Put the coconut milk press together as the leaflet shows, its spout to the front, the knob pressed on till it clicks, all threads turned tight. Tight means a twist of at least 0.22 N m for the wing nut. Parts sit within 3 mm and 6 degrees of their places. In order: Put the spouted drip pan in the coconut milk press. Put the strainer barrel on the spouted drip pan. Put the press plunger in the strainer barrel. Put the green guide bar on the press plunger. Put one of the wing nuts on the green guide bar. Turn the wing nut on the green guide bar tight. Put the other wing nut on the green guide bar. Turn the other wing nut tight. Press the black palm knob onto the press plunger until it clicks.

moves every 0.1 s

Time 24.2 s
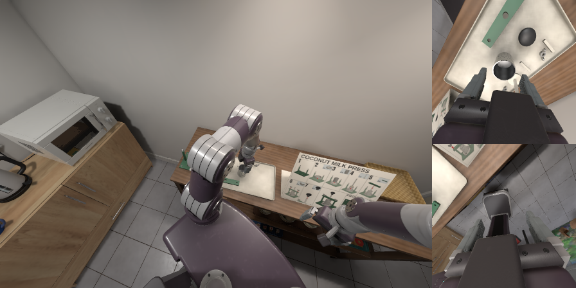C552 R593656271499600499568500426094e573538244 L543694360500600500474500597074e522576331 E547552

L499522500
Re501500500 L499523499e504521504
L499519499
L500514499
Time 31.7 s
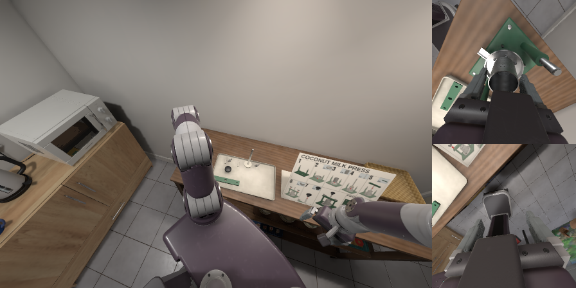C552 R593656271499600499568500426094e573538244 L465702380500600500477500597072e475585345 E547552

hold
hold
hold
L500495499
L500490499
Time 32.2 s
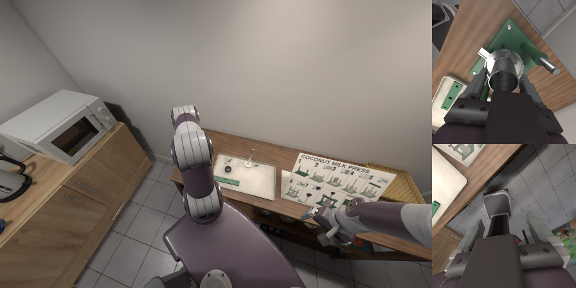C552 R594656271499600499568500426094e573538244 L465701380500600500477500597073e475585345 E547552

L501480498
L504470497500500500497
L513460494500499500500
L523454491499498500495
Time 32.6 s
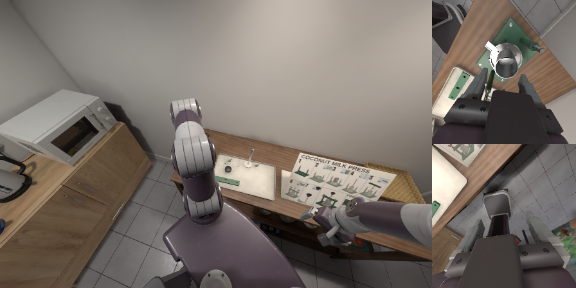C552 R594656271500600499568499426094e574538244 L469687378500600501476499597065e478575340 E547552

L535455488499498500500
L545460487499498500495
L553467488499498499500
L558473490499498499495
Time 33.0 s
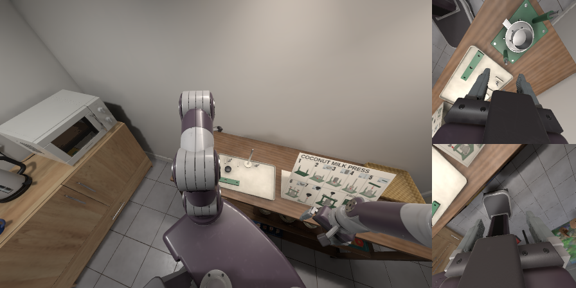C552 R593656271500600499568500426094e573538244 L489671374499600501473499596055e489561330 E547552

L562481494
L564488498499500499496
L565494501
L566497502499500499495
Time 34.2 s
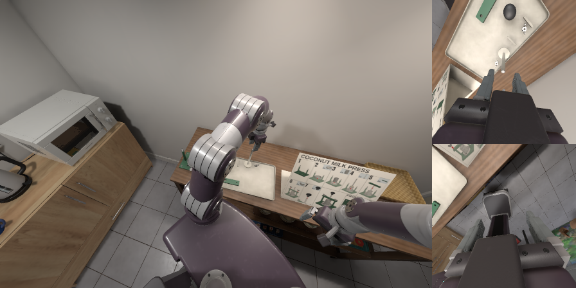C552 R593656271499600499568500426094e573538244 L554666376499600500473500596042e522567332 E547552

L503499499
hold
hold
L500500499
hold
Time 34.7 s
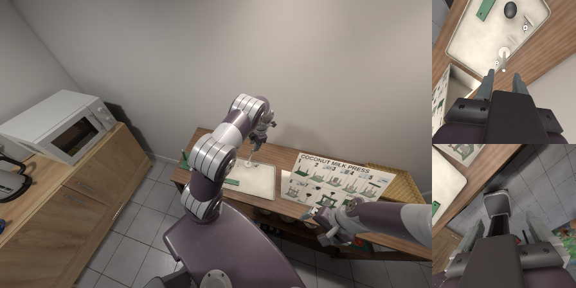C552 R593656271499600499568500426094e573538244 L555666376500600500473500596042e523567332 E547552

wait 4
L499499499
hold
hold
hold
L499502499500501500494
L499507499500501500489
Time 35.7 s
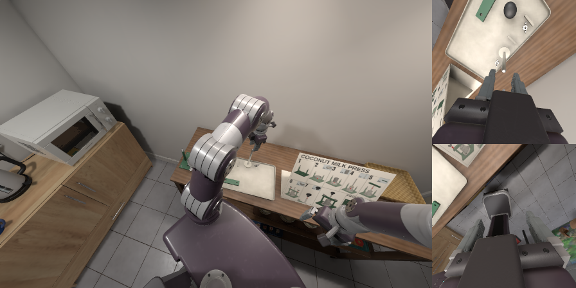C552 R593656271499600499568500426094e573538244 L555667376500600500474500597038e523568332 E547552

L499516499
L499526499
L498533498
L499535498
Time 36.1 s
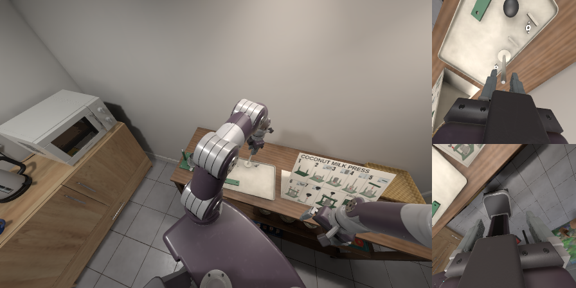C552 R593656271499600499568500426094e573538244 L555677376500600499474501597031e525574335 E547552

L499530499
L499522499
L499513499
L500506498
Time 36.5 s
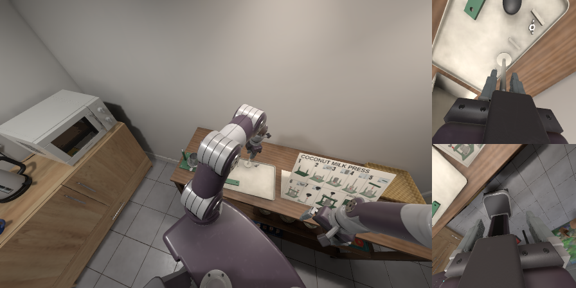C552 R593656271499600499568500426094e573538244 L555688376500600499474500597031e527580338 E547552

hold
hold
hold
L499499500500500500469
hold
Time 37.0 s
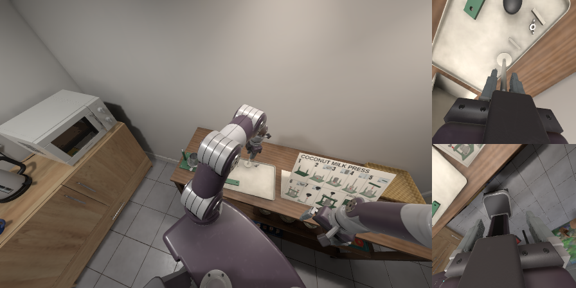C552 R593656271499600499568500426094e573538244 L555689376500600500474500597016e527581338 E547552

hold
hold
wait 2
L500496499
L499492499
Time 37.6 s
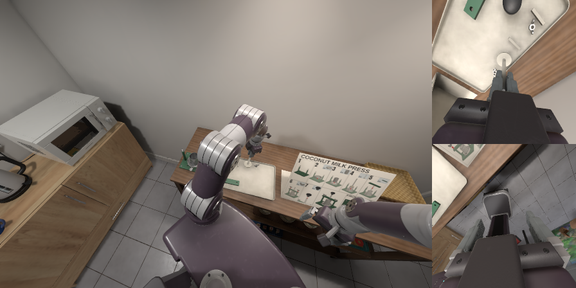C552 R593656271499600499568500426094e573538244 L555688376500600500474500597011e527580338 E547552

L498483499
L494474501
L484467505e485480494
L473466509e479479495
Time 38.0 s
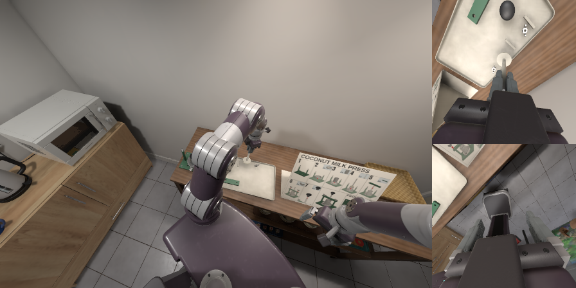C552 R593656271499600499568500426094e572538244 L550676378501600500474500597011e523573335 E547552

L460469514e474481498
L451473518
L447476519
L446477519
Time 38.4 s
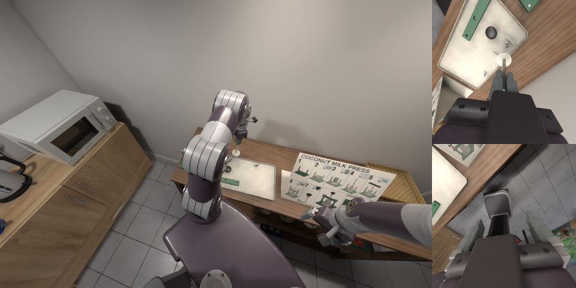C552 R593656271499600499568500426094e573538244 L530665386501600500474500597011e511566335 E547552

L446477519
L446477519
Re500500500 L445478517e475489505
Re499500500 L443480514e475487507
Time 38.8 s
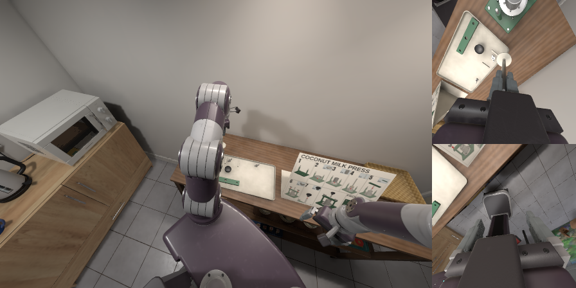C552 R593656271499600499568500426094e573538244 L510657393501600500474500597011e499561337 E547552

L442485508500501501500e474490503
L441490499e474494498
L443496488501501501500e475495493
L446502479500501501500e476495490
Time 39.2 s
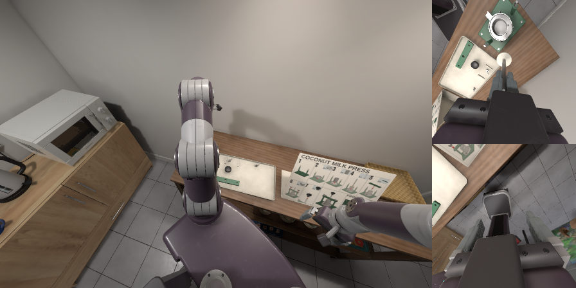C552 R593656271499600499568500426094e573538243 L482653392501600500476500597011e488557336 E547552

L453507473500501501500
L461510472500502501500
L470510476
L479508480
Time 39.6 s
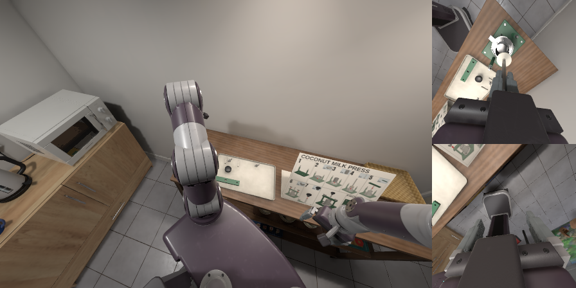C552 R594656271499600499568500426094e573538244 L468657383500600501478499597011e481556331 E547552

L488504487
L495502493
hold
hold
hold
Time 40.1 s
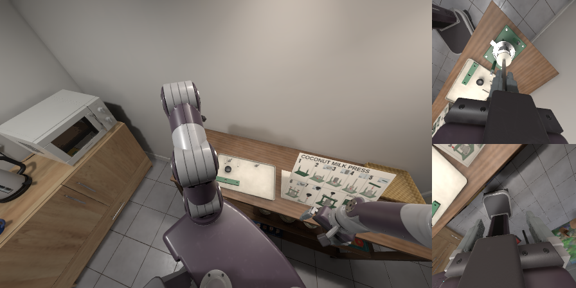C552 R594656271499600499568500426094e573538244 L465659380500600500478500597011e479556330 E547552

hold
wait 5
L500501498
L500504498
L500509497
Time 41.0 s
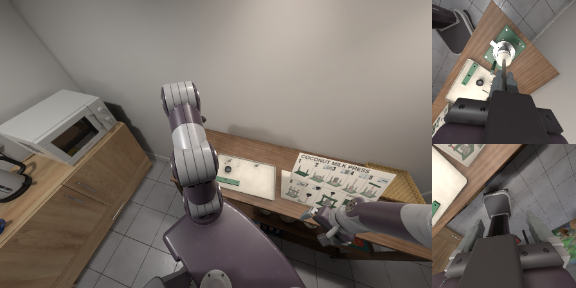C552 R594656271499600499568500426094e573538244 L465660380500600500478500597011e479556330 E547552

L500513497
L500514498
L500513498
L500512498
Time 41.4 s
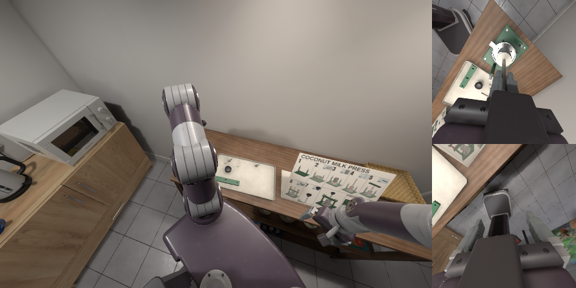C552 R594656271499600499568500426094e573538244 L465666380500600500478500597011e478559333 E547552

L501512498
L501517499
L500522498
L500524499
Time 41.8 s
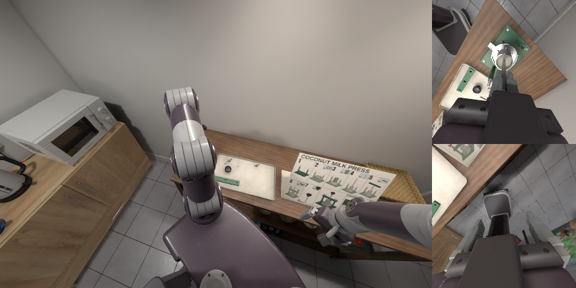C552 R594656271499600499568500426094e573538244 L465676379500600500478500597011e477564337 E547552

L500523499
L500518498
L500512498
L501507498
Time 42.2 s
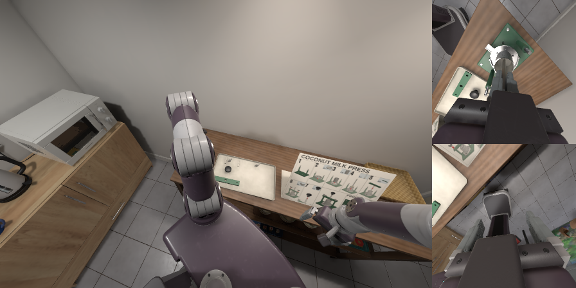C552 R594656271499600499568500426094e573538243 L465683379500600500478500597011e476569340 E547552

L501503499
L500500499
hold
hold
hold
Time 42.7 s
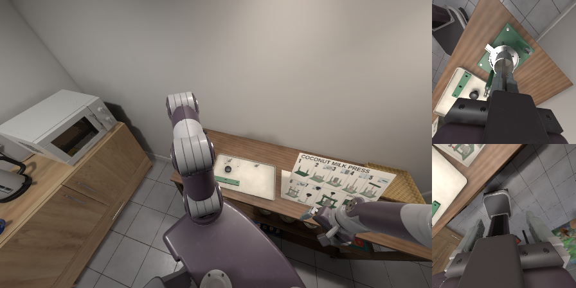C552 R594656271499600499568500426094e573538244 L465684380500600500478500597011e476570341 E547552

L500499498500500500519
hold
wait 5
L501499499
hold
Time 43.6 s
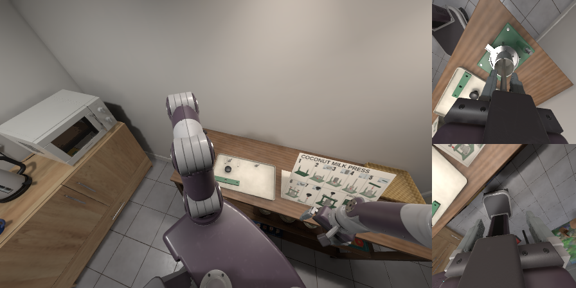C552 R594656271500600499568500426094e573538244 L465684380500600500478500597030e476570341 E547552

hold
hold
L501496498
L501491498
L500482499
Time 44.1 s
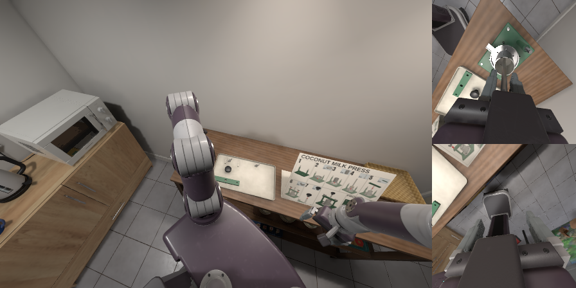C552 R594656271499600499568500426094e573538244 L465682379500600500478500597030e476569340 E547552

L500473499
L500461499
L502453497500501500500
L508454493500503500500
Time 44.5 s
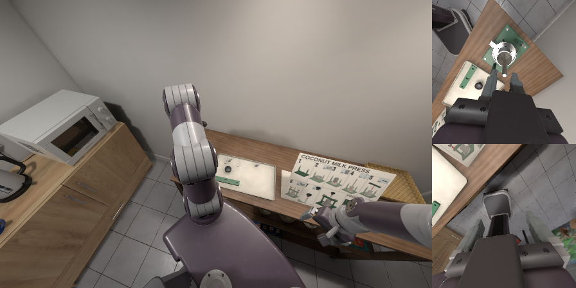C552 R594656271500600499568500426094e573538244 L466665379499600501479499598030e478559333 E547552

L515464488499505499505
L524487482499508499500
L531511477499510500503
L533530474499510500500
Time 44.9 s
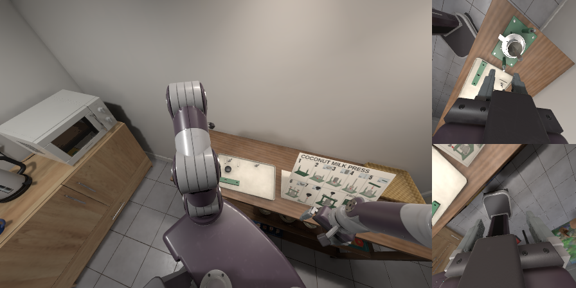C552 R593656271500600499568500426094e573538244 L476663371499600500491500600038e484553326 E547552

L533539474500510499503
L533543475500511499500
L533543474500511500503
L533543474500510500500
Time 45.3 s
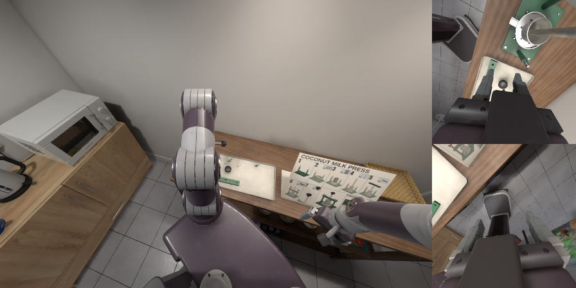C552 R594656271500600499568500426094e573538244 L491682360499600500506500600044e490560330 E547552

L532542475500510499500
L530539477500510499500
L526535479501508499503
L520527483501506499500
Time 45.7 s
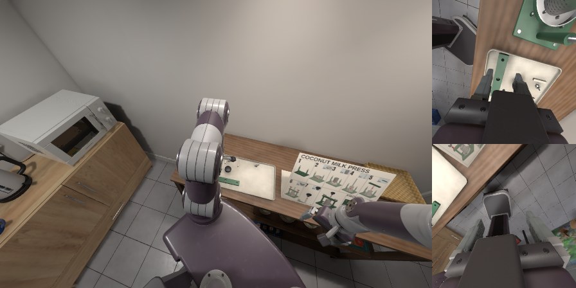C552 R593656271500600499568500426094e573538244 L502698352499600500519501598047e499572336 E547552

L515519487501505499500
Re500500500 L509511492e507511498
L504505496500502499500e502505497
L502501497e501502498
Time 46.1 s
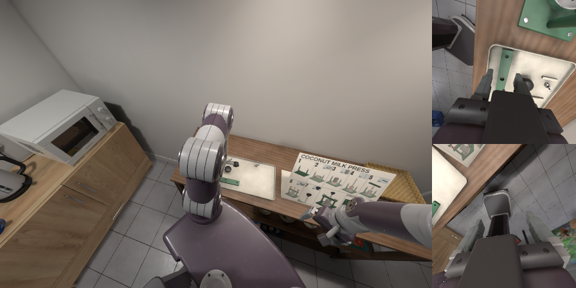C552 R593656271499600499568500426094e573538244 L506702349500600500524500597047e503577336 E547552

Le500500499
hold
hold
hold
hold
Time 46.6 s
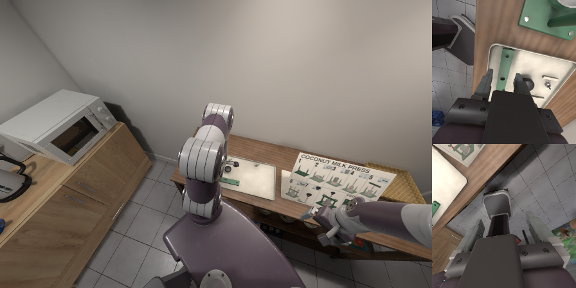C552 R593656271499600499568500426094e573538244 L506702349500600500524500597047e503577336 E547552

L499502500
L499505500500500500497
Re500500501 L499511500e500511500
Re500500502 L500516500501499500500e500517499
